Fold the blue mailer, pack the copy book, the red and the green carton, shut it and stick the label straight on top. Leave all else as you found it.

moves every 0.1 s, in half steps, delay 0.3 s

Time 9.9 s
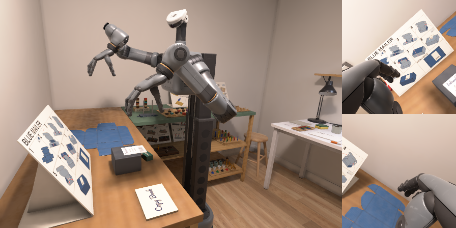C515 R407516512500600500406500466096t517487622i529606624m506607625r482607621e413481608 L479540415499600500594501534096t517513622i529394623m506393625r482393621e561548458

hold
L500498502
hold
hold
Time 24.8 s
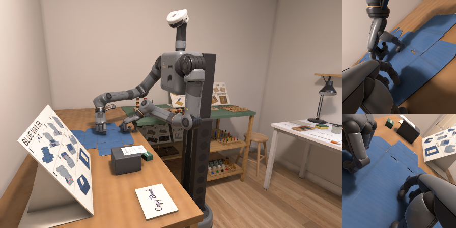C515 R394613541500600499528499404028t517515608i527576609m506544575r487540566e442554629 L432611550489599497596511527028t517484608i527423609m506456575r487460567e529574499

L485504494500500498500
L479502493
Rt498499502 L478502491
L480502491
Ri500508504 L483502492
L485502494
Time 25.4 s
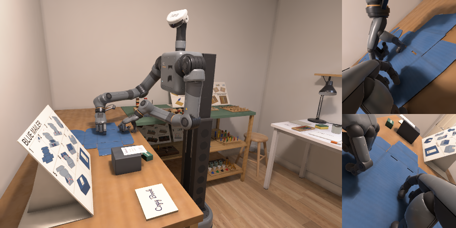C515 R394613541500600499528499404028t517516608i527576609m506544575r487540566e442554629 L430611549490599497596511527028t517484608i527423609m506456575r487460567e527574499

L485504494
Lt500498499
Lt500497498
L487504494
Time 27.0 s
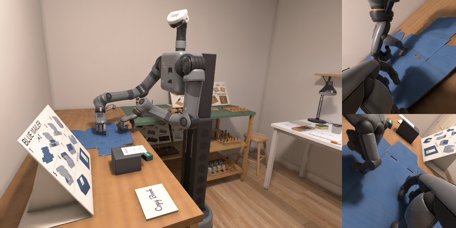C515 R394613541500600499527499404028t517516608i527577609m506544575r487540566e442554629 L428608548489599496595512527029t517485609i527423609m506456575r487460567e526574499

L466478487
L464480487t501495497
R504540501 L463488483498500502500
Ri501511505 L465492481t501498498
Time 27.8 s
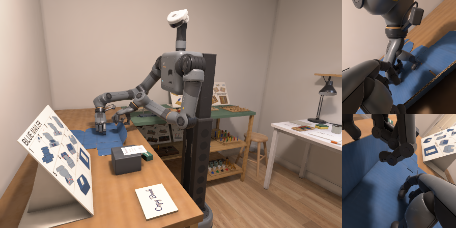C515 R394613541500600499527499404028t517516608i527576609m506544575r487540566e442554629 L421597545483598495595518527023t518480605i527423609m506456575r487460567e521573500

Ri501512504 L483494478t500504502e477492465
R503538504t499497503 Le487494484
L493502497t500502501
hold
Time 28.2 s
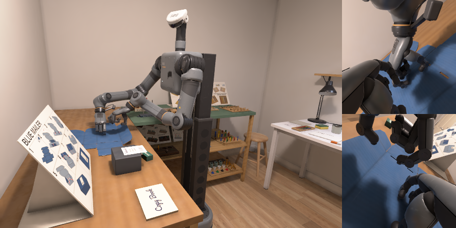C515 R394613541500600499527499404028t517516608i527577609m506544575r487540566e442554629 L417596539483598495595518527025t517482607i527423609m506456575r487460567e516572491

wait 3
Rt498496503 L491504495
L489506496
hold
hold
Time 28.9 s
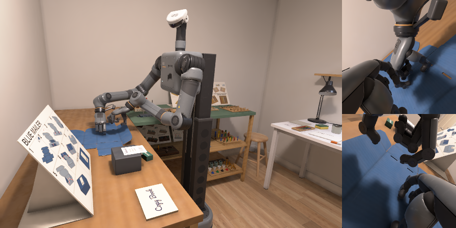C515 R394613541500600499527499404028t517516608i527577609m506544575r487540566e442554629 L416595539483598495595518527028t517485608i527423609m506456575r487460567e514571489

Ri501512505 L507474523
L519450546
Rt498496503 L514460538
hold
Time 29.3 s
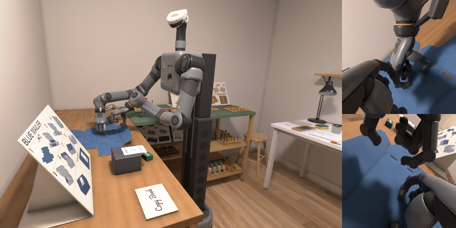C515 R394613541500600499527499404028t517516608i527577609m506544575r487540566e442554629 L416596538483598495595518527028t517485608i527423609m506456575r487460567e514571489

Rt498495503
hold
hold
hold
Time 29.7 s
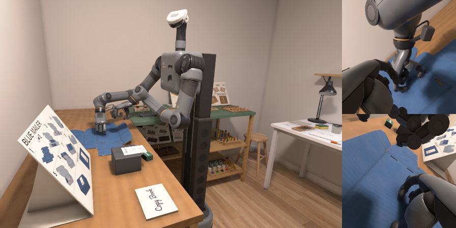C515 R394613541500600499527499404028t517516608i527577609m506544575r487540566e442554629 L419588545483598495595518527028t517485608i527423609m506456575r487460567e513572494

Rt498495503 L513518506
Ri501513505 L534536513502498498500
L543544516
R505536503 L539542515e529504492
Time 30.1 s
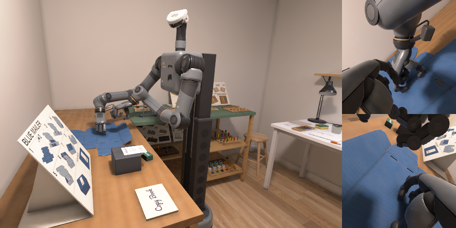C515 R394613541500600499527499404028t517516608i527577609m506544575r487540566e442554629 L419588545483598495595518527028t517485608i527423609m506456575r487460567e513572494

Ri501513504 L524542511500500498500
L509542505501500496500
Rt498494502 L498542498503500493500
L493540495501500494500
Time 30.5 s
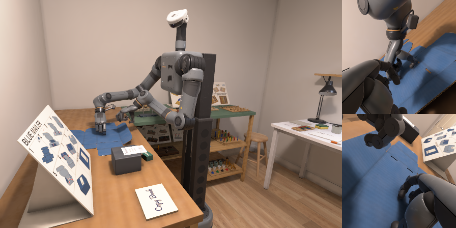C515 R394612541500600499527499404028t517516608i527577609m506544575r487540566e442554629 L428596549484599495595517528028t517485608i527423609m506456575r487460567e519573493

Ri501513504 L489536496501500494500
Ri501513504 L487530496
L481522493502500498500
L476510491502500498500
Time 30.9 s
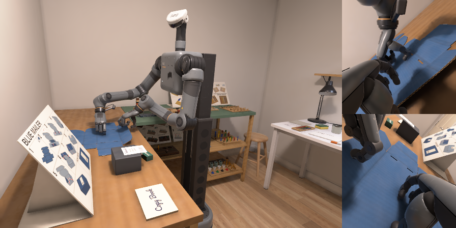C515 R394612541500600499527499404028t517516608i527577609m506544575r487540566e442554629 L430604549487599496595514528028t517485608i527423609m506456575r487460567e521573493

Ri501512504 L475502492
L475496492500500500500
Rt499494502 L476482491499500504500
L478470491499500506500
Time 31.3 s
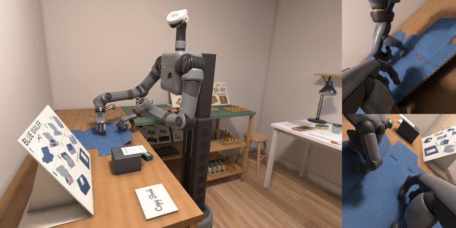C515 R394612541500600499527499404029t517516608i527578609m506544575r487540566e442554629 L427608548489599497595512528028t517485608i527423609m506456575r487460567e520573493

L476466491499500506500e485496492
L474470488499500504500
Rt500496501i501507503 L475476483498500502500
Rt500501500i500499501m500500499r500500499 L476482477
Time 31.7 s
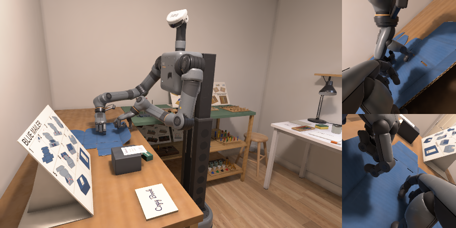C515 R394612541500600499527499404029t517516608i527578609m506544575r487540566e442554629 L423604547486599496595514528028t517485608i527423609m506456575r487460567e518573493

Rt501505499i500495499m500500497r500500497 L478486475t499498499
R503536504i500494499 L478490475
Ri500495500m500500497r500500497 L483496482
R504534501t501502501m500500497r500500497 Lt498498499
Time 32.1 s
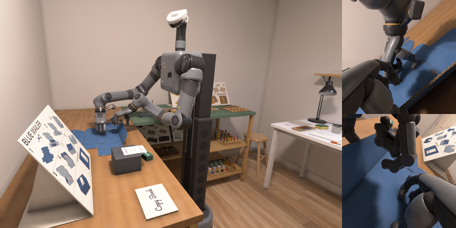C515 R394613541500600499527499404029t517516608i527578609m506544575r487540566e442554629 L419599544484599495595517528029t518486609i527423609m506456575r487460567e515572491

R504536499t500501501i500501501m500500497r500500497 Lt498498498
Rt500500501m500500497r500501498
Ri500502502m500500499
Rt500498501m500500501r500500501 L495504493
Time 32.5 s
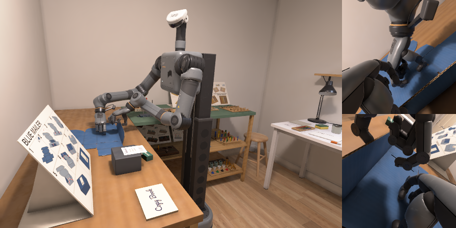C515 R394613541499600500527500404025t517518607i526574607m506544571r487540562e442554629 L417597541484599495595517528028t518485608i527423609m506456575r487460567e514572490

Rm500500502r500500502 L495504477
Ri500502502m500500503r500500503 L494506460
L495508452
Rm500500502r500500502 L495508450t498500500
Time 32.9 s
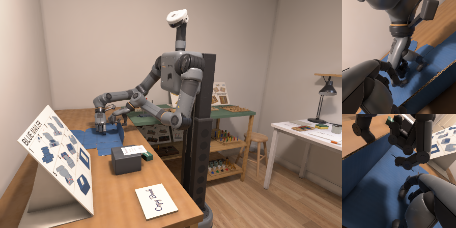C515 R394613541499600501527501404025t517518606i527574607m506544569r487541561e442554629 L417597541484599495595517528027t517484607i527423609m506456575r487460567e514572490

Rm500500502 L487508451t498501500
Rr500499502 L477508455e498494472
Ri500503502 L470508464
L467512470
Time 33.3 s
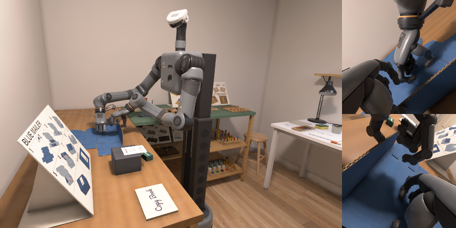C515 R394613541499600501527501404025t517518607i526574607m506544572r487541564e441554629 L417597533483599495595517528027t517483607i527423609m506456575r487460567e517571486

L467514481
Rm500500501 L469516484
L474516486
L478516489t500499500
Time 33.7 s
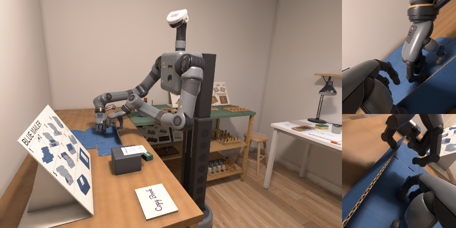C515 R394613541499600501527501404025t517518607i526574607m506544573r487540566e441554629 L413598526484599495595517528029t517485608i527423609m506456575r487460567e516570482

L485512492
hold
Rt500498501 Lt501498499
hold
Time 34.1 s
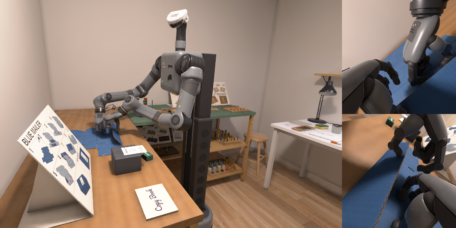C515 R394613541499600501527501404025t517518607i526574607m506544574r487540566e441554629 L409600524484599495595517528029t516485608i527423609m506456575r487460567e513570482

hold
L493512497
L493516497
L493518497t501500500
L493518497
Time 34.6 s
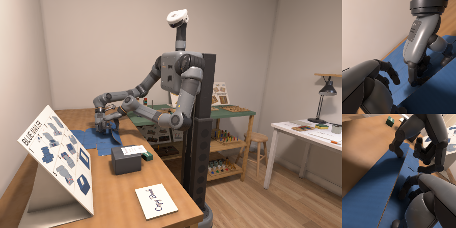C515 R394613541499600501527501404025t517518607i526574607m506544574r487540566e441554629 L408601524484599495595517528027t517484607i527423609m506456575r487460567e513570482

hold
L495518497t501502501
hold
L495518497
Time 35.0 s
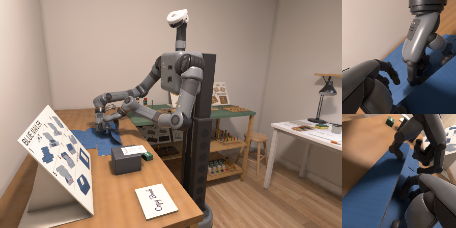C515 R394613541499600501527501404025t517518607i526574607m506544574r487540566e441554629 L408602524484599495595517528026t517483607i527423609m506456575r487460567e513570482

L493520495t501502501
hold
hold
L495520495
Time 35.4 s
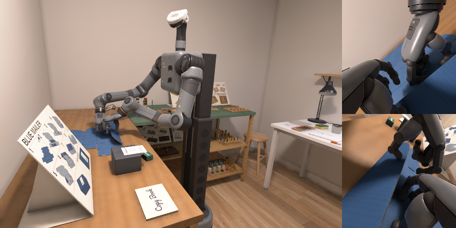C515 R394613541499600501527501404025t517518607i526574607m506544574r487540566e441554629 L408602524484599495595517528027t517484607i527423609m506456575r487460567e513570482

hold
hold
L495522495
Lt501502501
hold
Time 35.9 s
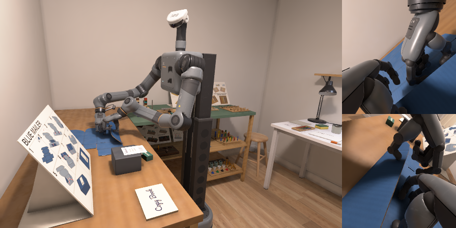C515 R394613541499600501527501404025t517518607i526574607m506544574r487540566e441554629 L408602524484599495595517528028t517484607i527423609m506456575r487460567e513570482

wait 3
L493520495500500500500t501501501
hold
L495522495
Lt501500501
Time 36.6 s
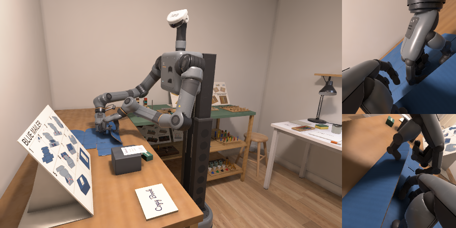C515 R394613541499600501527501404025t517518607i526574607m506544574r487540566e441554629 L408603524484599495595517528029t517485608i527423609m506456575r487460567e513570482

hold
L493520495
L493520495
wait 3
L493522495
hold
hold
R504536499
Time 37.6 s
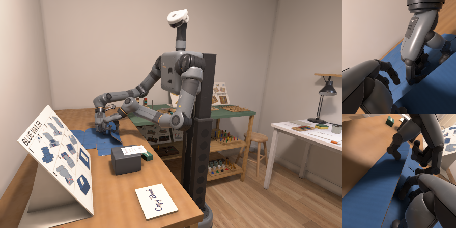C515 R394613541499600501527501404025t517518607i526574607m506544574r487540566e441554629 L408603524483599496595517527028t517484607i527423609m506456575r487460567e513570482

L493520495
Lt502502502
hold
hold
hold
L493522495
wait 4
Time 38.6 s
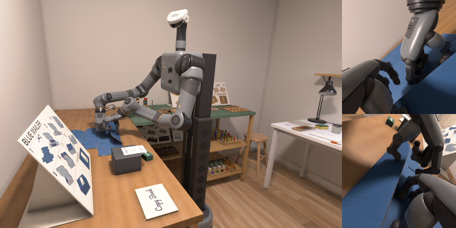C515 R394613541499600501527501404025t517518607i526574607m506544574r487540566e441554629 L408603524483599496595517527028t517484608i527423609m506456575r487460567e513570482

hold
hold
hold
hold
hold
hold
Lt501502503
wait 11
Lt501500502
hold
hold
hold
hold
R504538499
hold
Lt501499502
hold
hold
hold
hold
hold
hold
hold
hold
L493502497t501499502
L497496496
L499490496t501498501
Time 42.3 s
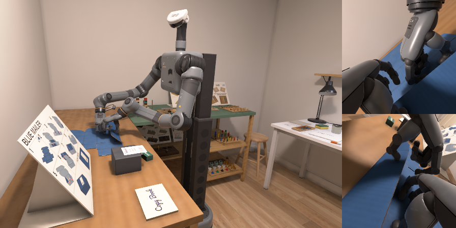C515 R394613541499600501527501404025t517518607i526574607m506544574r487540566e441554629 L408603524484599496595517527028t517485608i527423609m506456575r487460567e513570482

L504484497
L510478503t500497499
R504536501 L521476503
L535470489
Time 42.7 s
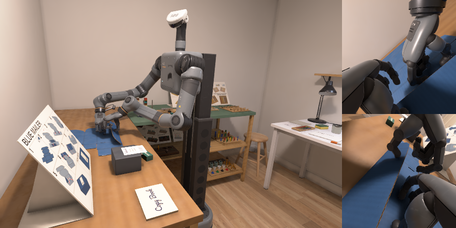C515 R394613541499600501527501404025t517518607i526574607m506544574r487540566e441554629 L409600524484599495595517528029t518486610i527423609m506456575r487460567e514570482

L546466471t499498499
L556470451500498502500t499499499e559492463
L562478438499494504500t499501499e575486457
L565492434495488509500e589482459
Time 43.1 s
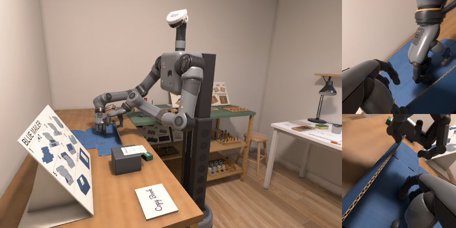C515 R394613541499600501527501404025t517518607i526574607m506544574r487540566e441554629 L416593523483598495594518528027t518483609i527423609m506456575r487460567e518570481

L564502438496486511500
L539506462497492507500t500501500
L510504484
hold
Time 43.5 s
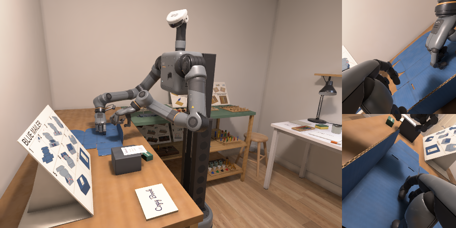C515 R394613541499600501527501404025t517518607i526574607m506544574r487540566e441554629 L430589510478597493592523533027t517484608i527423609m506456575r487460567e533568473

hold
hold
hold
L493528497500500500500
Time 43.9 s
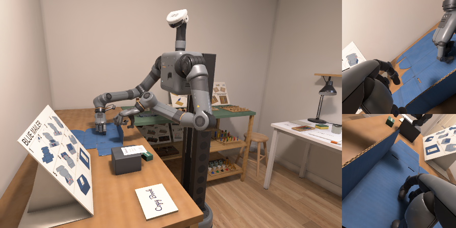C515 R394613541499600501527501404025t517518607i526574607m506544574r487540566e441554629 L434589507476597491590525535028t517484608i527423609m506456575r487460567e541565470

L493552495
L495560495
L493558495500500500500
L491554493e501498496
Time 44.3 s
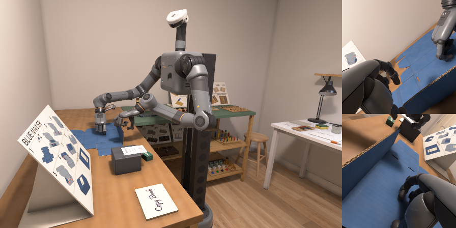C515 R394613541499600501527501404025t517518607i526574607m506544574r487540566e441554629 L434592507476597491590526535028t517484608i527423609m506456575r487460567e541565470

L488546490
L486534484
L481526479m500500505
L473506480500502500500
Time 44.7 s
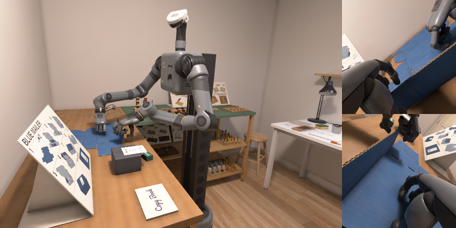C515 R394613541499600501527501404025t517518607i526574607m506544574r487540566e441554629 L433602506475596490590527535028t517484608i527423609m506456571r487460567e543565471

L475502481500504500500
L476500485500504500500
L474500488500506500500
L470502490500506500500
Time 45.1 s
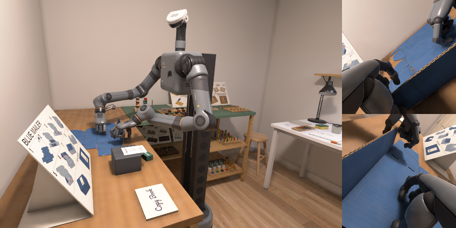C515 R394613541499600501527501404025t517518607i526574607m506544574r487540566e441554629 L430606503476597491590526534028t517484608i527423609m506456575r487460567e541565469

L469500492500508498500
L465498497502510498500
L462498502501510496500
L461496508501512496500e461496485
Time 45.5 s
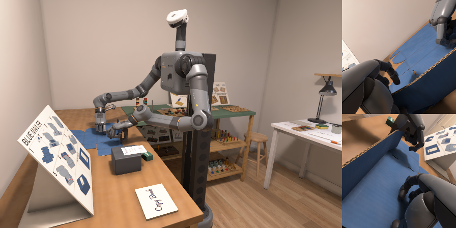C515 R394613541499600501527501404025t517518607i526574607m506544574r487540566e441554629 L425605501475596492592526530028t517485608i527423609m506456575r487460567e538564467

L461494512503514495500
L464492515503512493500
L469490521503512492500
L471488524501512492500
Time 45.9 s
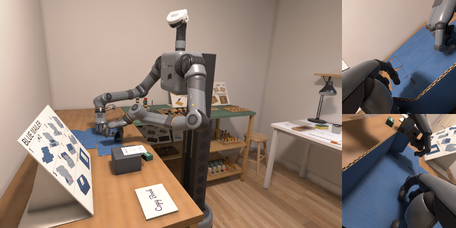C515 R394613541499600501527501404025t517518607i526574607m506544574r487540566e441554629 L418604502477597494595524522028t517485608i527423609m506456575r487460567e531564465

L474488526501512492500
L478492529501512492500t501499499
L482494531501512492500
L486496528501512494500
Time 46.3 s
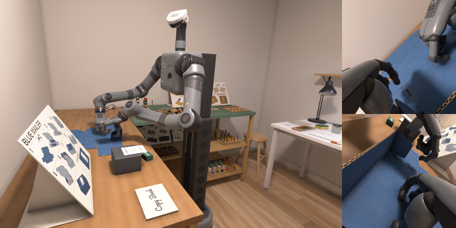C515 R394613541499600501527501404025t517518607i526574607m506544574r487540566e441554629 L413601507481598497597519513028t517485608i527423609m506456575r487460567e523563464

L490498528502512498500
L494502527502510498500
L495504523502508498500
L496504513t501501500
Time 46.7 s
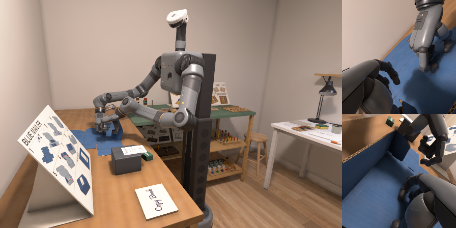C515 R394613541499600501527501404025t517518607i526574607m506544574r487540566e441554629 L411600513486599499599514504027t517484607i527423609m506456575r487460567e516563464

hold
L494504499500500500500
L494504499
L495504495500498500500t500497500i500503500
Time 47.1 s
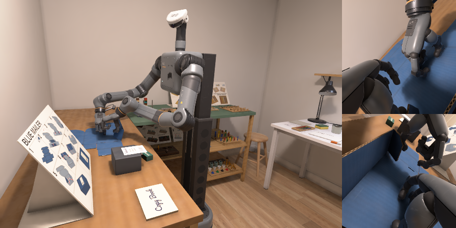C515 R394613541499600501527501404025t517518607i526574607m506544574r487540566e441554629 L411600518486599500599514499027t517484607i527423609m506456575r487460567e515563465

L497504476500492500500i500503499e509496493
L500504456500484502500t500492499i499508498m500500498r500500498e519496489
L509504440500474498500t501486497i499513495m500500497r500500497e527500492
L521502438501468494500t501487497i499512496m500500497r500500497
L534498442501466492500t500504501i500495502m500500502r500500502
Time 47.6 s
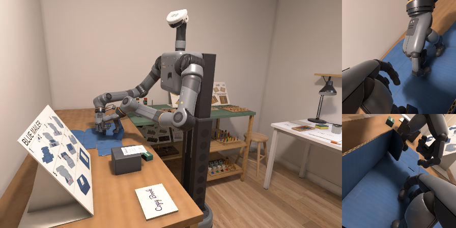C515 R394613541499600501527501404025t517518607i526574607m506544574r487540566e441554629 L411600516486599500599514502025t517482607i527425609m506456575r487460567e515563464

L542496455501470492500
L545498479501482494500
L549500501499492496500
L548502513
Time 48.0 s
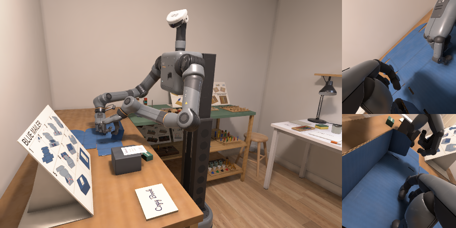C515 R394613541499600501527501404025t517518607i526574607m506544574r487540566e441554629 L416599504489599498597512523008t518471605i526436606m506456572r487460564e522563463

L543502518e534496499
L524504529
L503504536
L488504540
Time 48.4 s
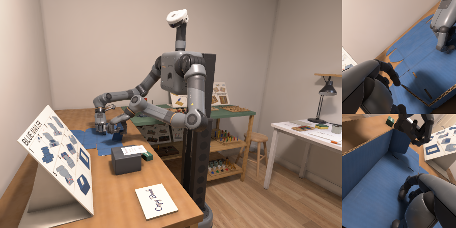C515 R394613541499600501527501404025t517518607i526574607m506544574r487540566e441554629 L428598502491600497595509531022t517480607i526427609m506456575r487460567e531563464

L479502539
L479504537
L481506533
L482508531
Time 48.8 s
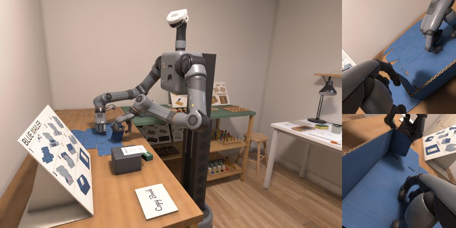C515 R394613541499600501527501404025t517518607i526574607m506544574r487540566e441554629 L431598510491600497595509531022t517480607i526427609m506456575r487460567e532565467

L482508527
L482508527
L483506525
L488504514
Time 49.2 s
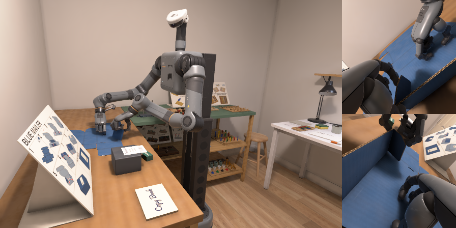C515 R394613541499600501527501404025t517518607i526574607m506544574r487540566e441554629 L428599518491600497595509531022t517480607i526427609m506456575r487460567e526568473

hold
Li500501500
hold
Lt500497500
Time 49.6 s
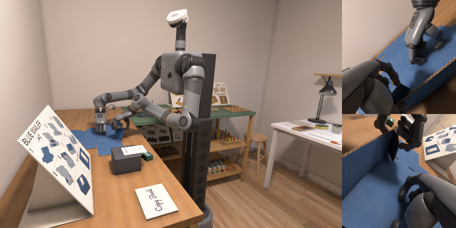C515 R394613541499600501527501404025t517518607i526574607m506544574r487540566e441554629 L426599523491600497595509531022t517480607i526427609m506456575r487460567e523569476

L494504499t500495500i500499500
Lt500499500i500501500e495498493
L492504497t501498499i500504499m500500499r500500499
Lt501496499i500507498m500500497r500500497
L492504497t501493498i500508497
